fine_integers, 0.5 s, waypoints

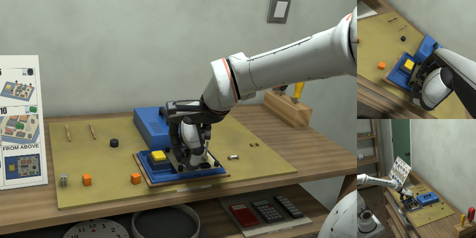R 484 -43 868, 0 -1 -100, 98 -18 0, 8, tips 24 46 154, 25 87 157, 9 63 92, -14 60 82, -31 58 75. Base. Camera -108 389 1310, 75 -52 -41, -53 -84 9
48418,-4277,86849,24043,20066,-107,756,2373,4601,15387,2514,8673,15659,943,6301,9248,-1448,6037,8228,-3148,5839,7452,0,0,0

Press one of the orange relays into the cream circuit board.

54068,13802,88102,23064,21256,-142,919,2468,4531,15487,2489,8789,15661,868,6202,10520,-1429,5750,9339,-3021,5562,8362,-4,0,0
